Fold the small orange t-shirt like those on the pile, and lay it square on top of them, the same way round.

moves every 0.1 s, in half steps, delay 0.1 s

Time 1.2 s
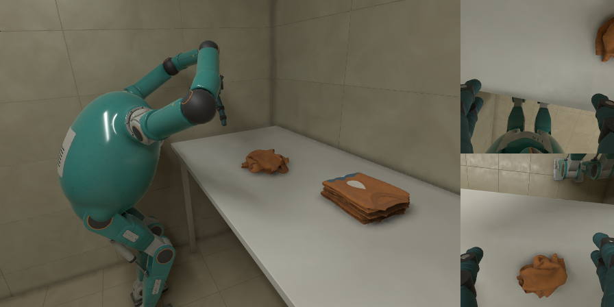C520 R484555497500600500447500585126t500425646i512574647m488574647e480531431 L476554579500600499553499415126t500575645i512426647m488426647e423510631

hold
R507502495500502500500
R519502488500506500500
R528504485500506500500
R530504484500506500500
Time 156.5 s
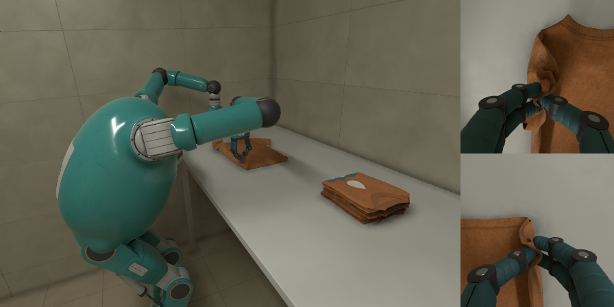C520 R510608530500600500408500460000t500491645i512503647m488503647e529543458 L482596597500600500591500542000t500510645i512498647m488498646e410522616

R516504507 L542508520500508500500
R517506506 L540516519500508500500
R516508507 L537520518499510498500
R513510506 L532522515500510500500
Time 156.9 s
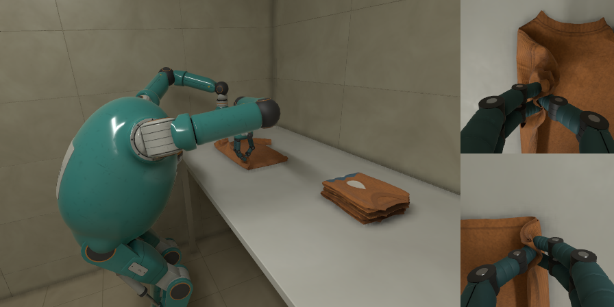C520 R513609532500600500408500461000t500491645i512503647m488503647e528544459 L491598601499600500594501535000t500510645i512498647m488498646e419522615

R513510506 L529524514502508499500
R512510504 L529526512502508499500
R510512505 L526528511500508500500
R508512503 L521526509499508498500
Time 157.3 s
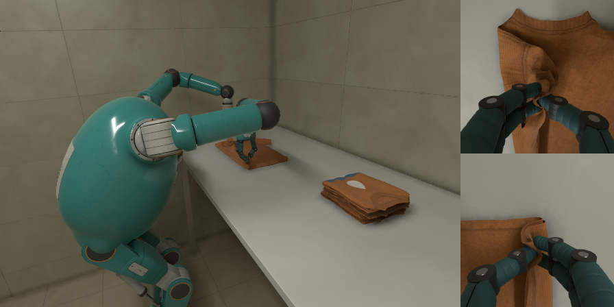C520 R516611533500600500408500461000t500491645i512503647m488503647e528545460 L497604604499600500596501529000t500510645i512498647m488498646e425524614

R506512504 L518526508499508498500
R505510502 L516526507500506500500
R505510502 L513524506502506499500
R505510502 L509522505502506499500e516504496
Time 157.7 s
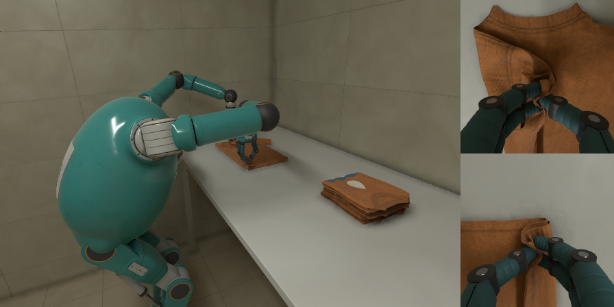C520 R517613534500600500408500461000t500491645i512503647m488503647e528547460 L501609605499600500597501524000t500510645i512498647m488498646e430527613

R504508500 L509520505500504500500e513500495
R502506499 L508516503500504500500e512506497
R502506499 L505512502e506506500
L501506502
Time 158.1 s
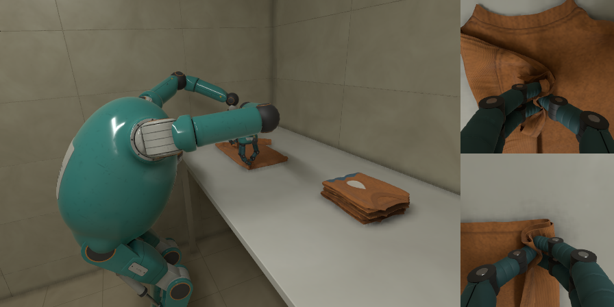C520 R518615534500600500408500461000t500491645i512503647m488503647e528548460 L503613606499600500598501520000t500510645i512498647m488498646e433528613

hold
R500502500
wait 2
R500498500 L499498498
R498496501 L499496498
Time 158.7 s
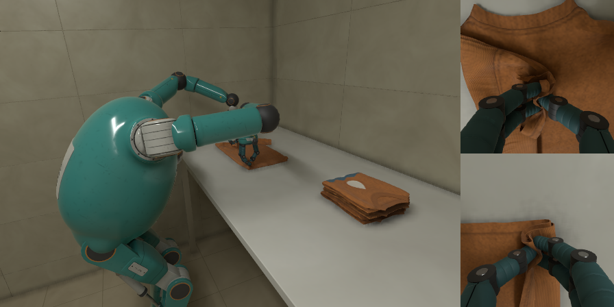C520 R518616534500600500408500461000t500491645i512503647m488503647e528548460 L503614606499600500598500520000t500510645i512498647m488498646e433528613

R497494499 L497494499
R495494498 L497494499
R495492498 L495492498
R492492497 L494492496
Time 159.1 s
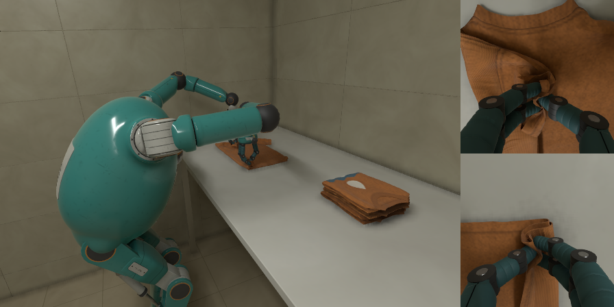C520 R518615534500600500408500461000t500491645i512503647m488503647e528548460 L502613606499600500598500520000t500510645i512498647m488498646e433528613

R492494497 L491494495
R492496497e500492500 L491496495498502501500
R490496495e500490500 L490498495
R490498495 L490502495
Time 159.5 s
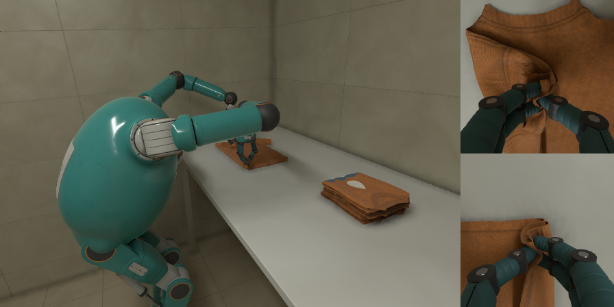C520 R516613533500600500408500461000t500491645i512503647m488503647e528547460 L501611605499600500598501520000t500510645i512498647m488498646e431527613

R490502495 L490504495
R492504497499498503500 L492506497
R493506498 L495508498
R496506500500500500500 L497508497
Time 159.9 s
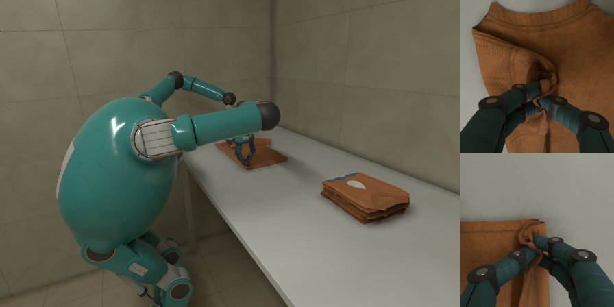C520 R514613532500600500408500460000t500491645i512503647m488503647e528546459 L499612604499600500598501520000t500510645i512498647m488498646e429527614

R497504499 L497506497499500498500
R497504499 L497506499
hold
hold
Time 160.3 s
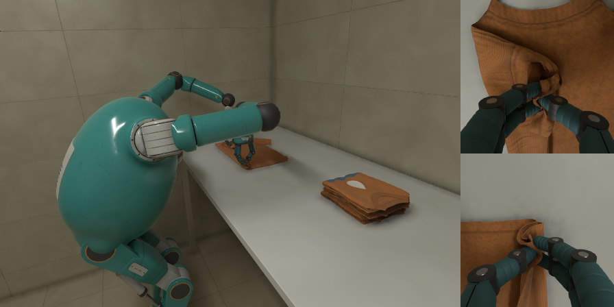C520 R513614532500600500408500460000t500491645i512503647m488503647e528547459 L498614604500600499598500520000t500510645i512498647m488498646e429528614

hold
hold
R499496498 L497492499
R497492499 L495484498500498500500
R496490500 L491478495500496500500
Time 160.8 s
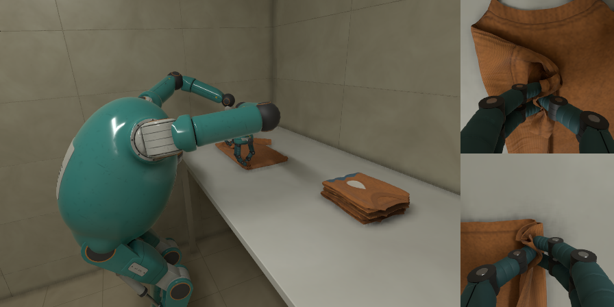C520 R513614532500600500408499460000t500491645i512503647m488503647e529547459 L498613604500600499598500520000t500510645i512498647m488498646e428528614

R495490498 L489476494500494500500
R494488496 L486472492501494502500
R494488496 L484472493501494502500
R494490496 L482474492500494500500
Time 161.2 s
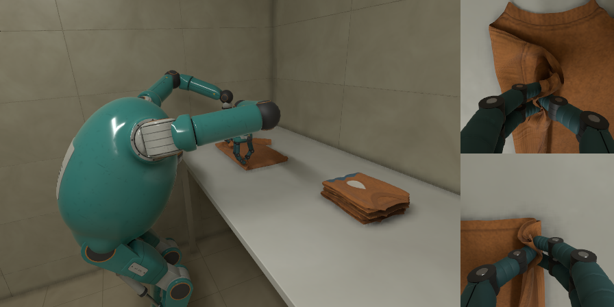C520 R512612531500600500408500460000t500491645i512503647m488503647e529545459 L495608603500600500597500524000t500510645i512498647m488498646e425526615

R492490497 L479474491500494500500e477484501
R490492497 L477476490500492500500
R490494497 L476480488500492500500
R490500495 L474486489501492502500
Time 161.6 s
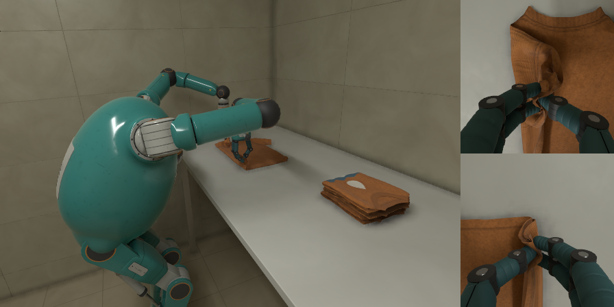C520 R510610531500600500408500460000t500491645i512503647m488503647e528544459 L491602601500600500596500529000t500510645i512498647m488498646e420523615

R490498495 L474486489500492500500
R490500495 L470488488500492500500
R489500494 L469490486500492500500
R487500494 L471492486500492500500
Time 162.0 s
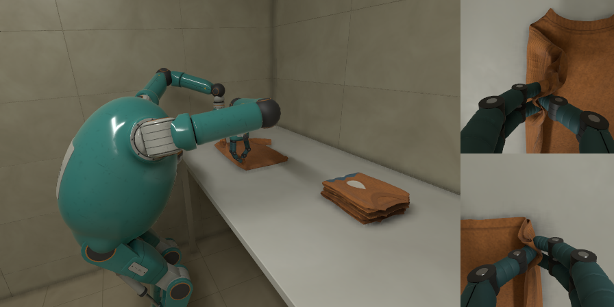C520 R508610530500600500408500460000t500491645i512503647m488503647e529544458 L485599598500600500594500534000t500510645i512498647m488498646e414523616

R490500495 L471494486499492503500
R490500495 L471496488499492503500
R490502495 L474496489500494500500
R490502497 L479498489500496500500
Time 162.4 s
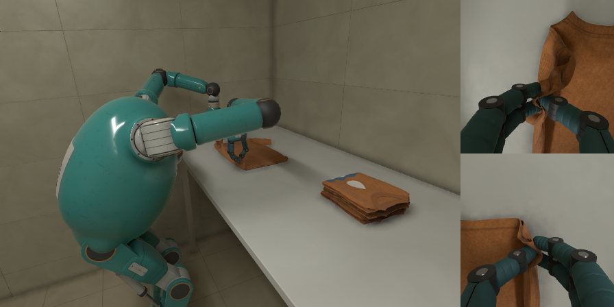C520 R505610528500600500408499460000t500491645i512503647m488503647e529544458 L478598595499600500592501540000t500510645i512498647m488498646e408523616

R493500498 L482500492500496500500
L490500495
R499500498
hold
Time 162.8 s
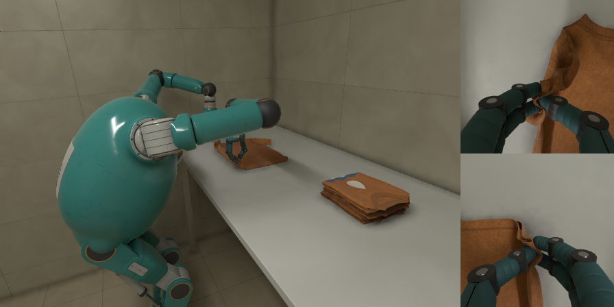C520 R504610528499600500408499460000t500491645i512503647m488503647e529544458 L474597594500600501590500543000t500510645i512498647m488498646e405524617

R500500500
hold
hold
R503500501501500497500 L505500502
R503498501 L510498505500502500500
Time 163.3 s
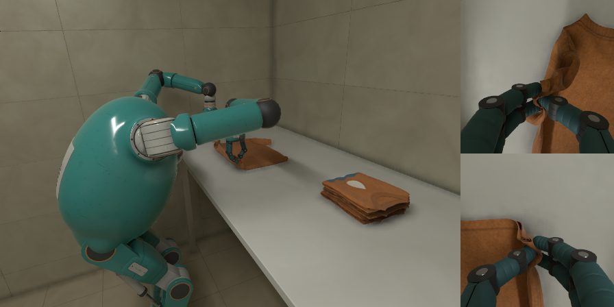C520 R504610528500600500408500460000t500491645i512503647m488503647e529544458 L475597594500600500590500543000t500510645i512498647m488498646e405524617

R505498502500500500500 L514498508500506500500
R508496503 L516498509500506500500
R508498503 L521498511499508498500
R508498503 L523500510499508498500
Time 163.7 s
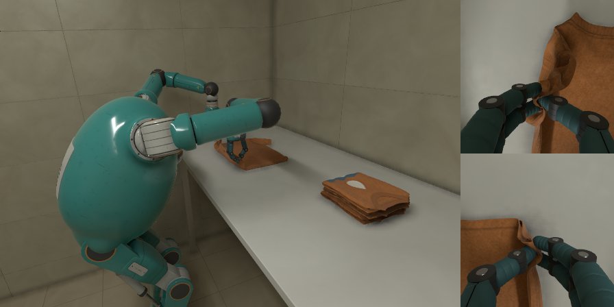C520 R505609528500600500408500460000t500491645i512503647m488503647e529543458 L478597595500600500592500539000t500510645i512498647m488498646e407524617

R510498505 L523500510500508500500
R510498505 L524500512500508500500e521490494
R510500505 L524504512500508500500
R510502505e499496503 L526508511500508500500
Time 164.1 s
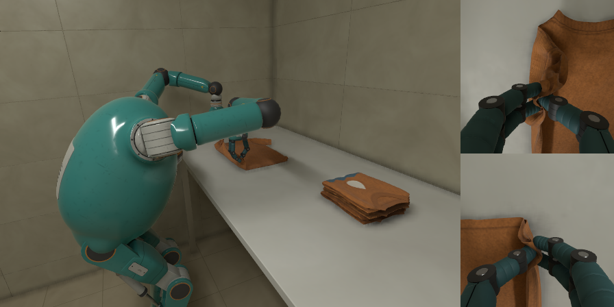C520 R507609529500600500408500460000t500491645i512503647m488503647e529544458 L483597598500600500594500533000t500510645i512498647m488498646e412523616

R513502506 L527514513500508500500
R513506506 L527518513502508499500
R512508504 L526520511502506499500
R510508505 L523522510500506500500
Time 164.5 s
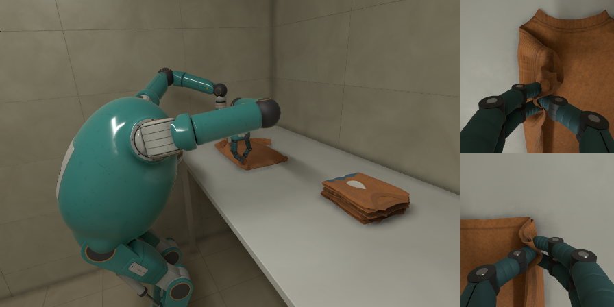C520 R510610530500600500408500460000t500491645i512503647m488503647e528544459 L489600600500600500596500528000t500510645i512498647m488498646e417523615

R510508505 L521522511499506498500
R510508505 L521522509499506498500
R508508503 L518522508500504500500
R505508502 L517522506500504500500
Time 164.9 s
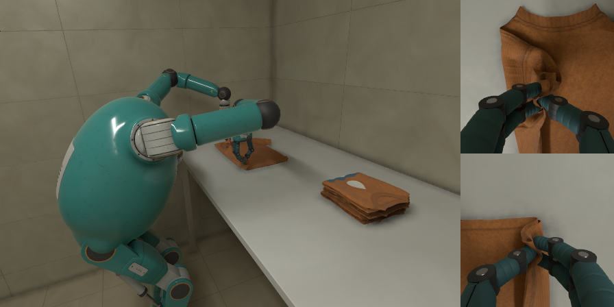C520 R512611532500600500408500460000t500491645i512503647m488503647e528545459 L494605602500600500597500523000t500510645i512498647m488498646e422524615

R505508502 L516522507
R505510502 L513522506502502499500
R505510502 L510520505502502499500
R505508502 L509518505500502500500
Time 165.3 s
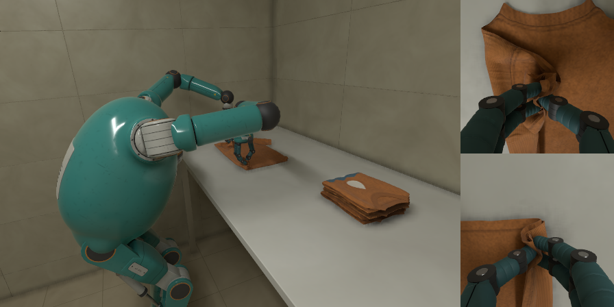C520 R513613532500600500408500460000t500491645i512503647m488503647e528546459 L497610604500600500598500521000t500510645i512498647m488498646e427526614

R503506501 L508516503
R503506501 L505514502500502500500
L503508503
hold
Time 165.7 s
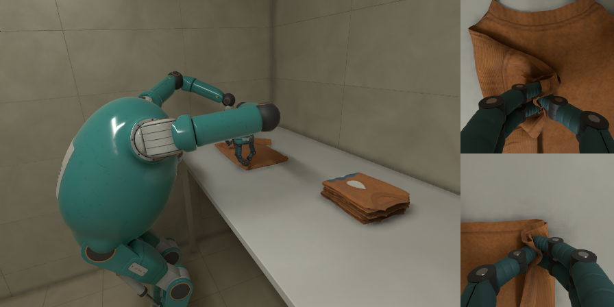C520 R514615532500600500408500460000t500491645i512503647m488503647e528547460 L498613604500600500598500520000t500510645i512498647m488498646e429527614

hold
hold
R503500501t500525486i500480489 L502500499t500476487i500520489
Rt500518490i500487492m500487492 L504500500t500483490i500513492m500511493
R505500502t500501497i500505498m500505498 L507500502t500500497i500495498m500494499
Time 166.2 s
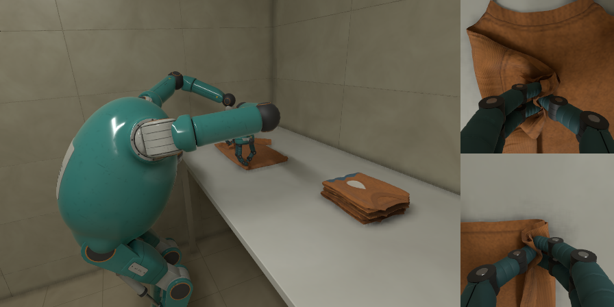C520 R514615532500600500408500460000t500491645i512503647m488503647e528547460 L499613604500600500598500520000t500510645i512498647m488498646e429528614

R505500502t500485500i500521500m500520500 L505500502t500514500i500479500m500481500
R505500502t500481501i500523500m500523500 L505500502t500518501i500476500m500479501
R505498502t500481502i500521501m500520501 L505500502t500518502i500478501m500479501
R505498502t500491500i500510500m500510500 L505500502t500508501i500489500m500489501
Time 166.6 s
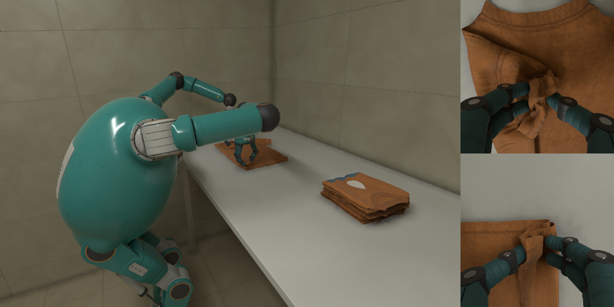C520 R516615533500600500408500460027t500477645i512521646m488521647e528547460 L500613605500600500598500520026t500523645i512480646m488481646e430528614

R505500502t500497500i500503500m500503500 L504500500i500496501
R505500502 L504500500
R505500502t500501500 L505500502i500501500
R505498502 L505500502i500501500
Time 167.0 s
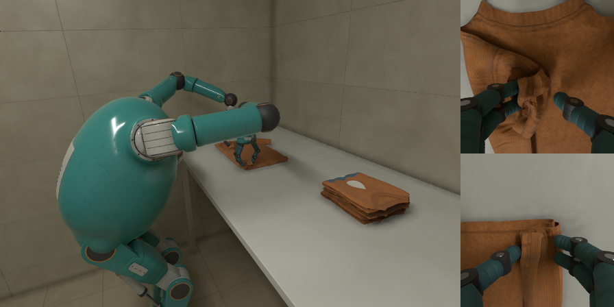C520 R517615533500600500408500460038t500472645i512527646m488527647e528547460 L501613605500600500598500520038t500528645i512473647m488473647e431528613

R505498502 L505500502
R505500502 L505500502
R505500502 L504500500
hold
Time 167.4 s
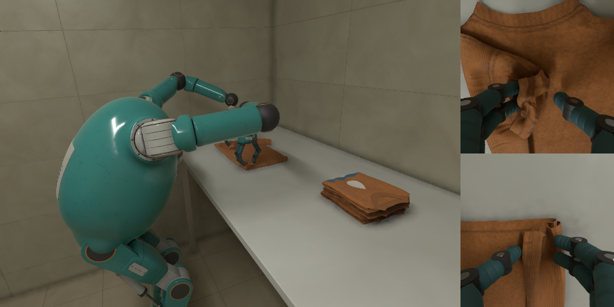C520 R518614534500600500408500460037t500472645i512527646m488527647e528547460 L502613606500600500598500520038t500528645i512474647m488473647e432528613

hold
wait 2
R507500502t500491500i500508500m500508500 L510498503t500508500i500491500m500492500
R515500505t500483500i500517500m500517500 L517498504t500517500i500483500m500483500
R518500508t500476500i500524500m500524500 L519500505t500524500i500476500m500476500
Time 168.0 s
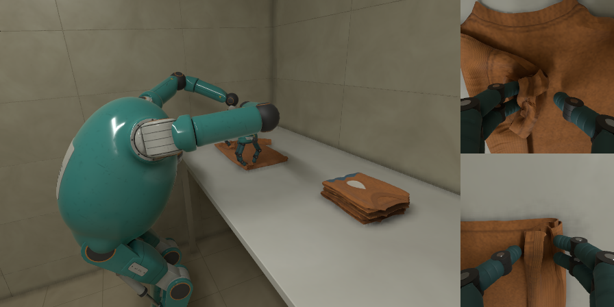C520 R518614534501600500408501460040t500471645i512528646m488528647e528547461 L503613606500600500598500520040t500529646i512472647m488472647e433528613

R519500510501500502500t500480500i500521500m500521500 L521500505t500520500i500479500m500479500
R521498509t500487500 L522498506
R521498509 L522496506e518498491
R521498509 L522496506e520498490
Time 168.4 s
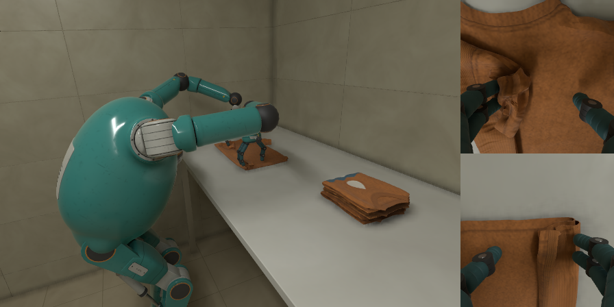C520 R523614536500600500408500460088t500447646i512552647m488552647e528548462 L508613607500600500598500520088t500553646i512448647m488448647e437529612

R521498509 L523496508e518500491
R520494507 L521496509t500501500
R518490508 L520492512
R518482508 L520486514500498500500
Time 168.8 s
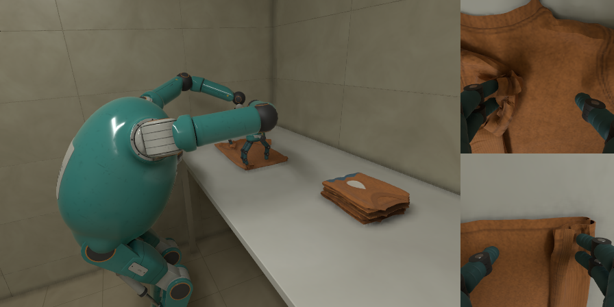C520 R527613538500600500408500460092t500445646i512554647m488554647e527548463 L512612608500600500598500520091t500555646i512446647m488446647e441529610

R518476508 L520480514
R517472506e495480510 L518476512500496500500
R515470505 L517472511
R511468502 L510470509502498499500
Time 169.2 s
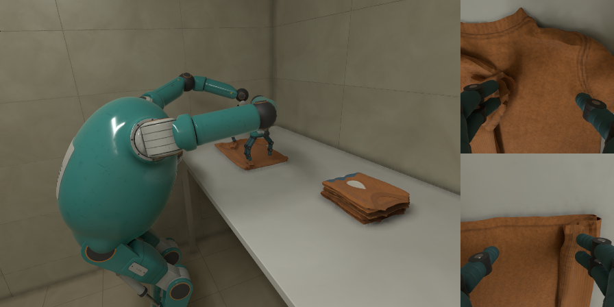C520 R531609539500600500408500460092t500445646i512554647m488554647e526546465 L517608611500600500598500522092t500555646i512446647m488446647e444530608

R510470498 L504468505502496499500
R510470498 L501470504
R507470497 L500472504500496500500
R507472497 L498472505
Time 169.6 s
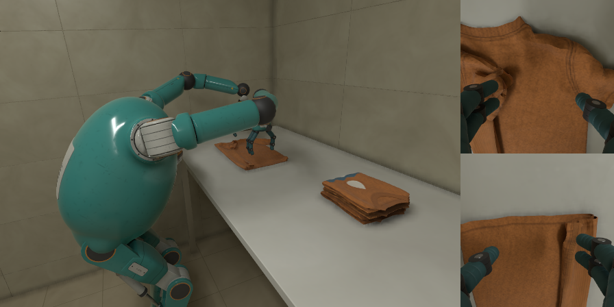C520 R534602540500600500408500460092t500445646i512554647m488554647e526542465 L518602613500600500597500524092t500555646i512446647m488446647e445528607

R509472494 L496470506500496500500
R509472494 L496472506
R509472494 L496472506500496500500
R508472493 L495472509
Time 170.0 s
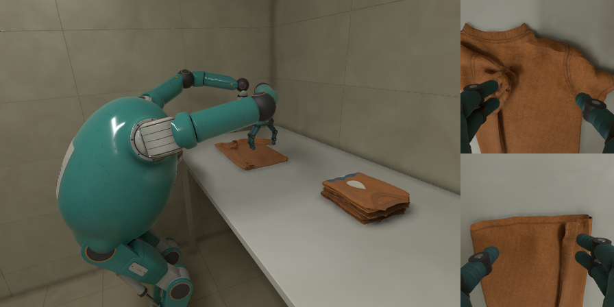C520 R536596539500600500408500460092t500445646i512554647m488554647e526540464 L517595614500600500596500527092t500555646i512446647m488446647e443525607

R508472493 L495472509500498500500
R508474493 L495474509500498500500
R506474493 L493476509500496500500
R506476493e498480494 L493476509
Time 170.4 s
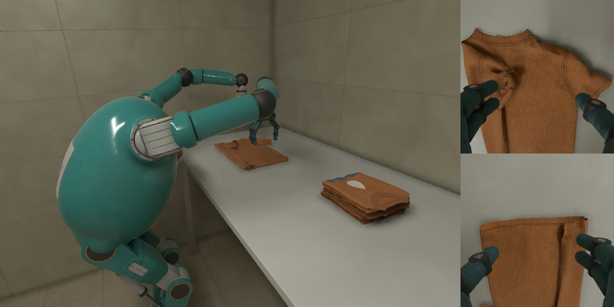C520 R537589537500600500408500460092t500445646i512554647m488554647e526537463 L516589616500600500596500529092t500555646i512446647m488446647e442523607

R505476491 L495476509500498500500
R505478491 L497478508500498500500
R506480493 L496480506
R504482494 L494482507500498500500
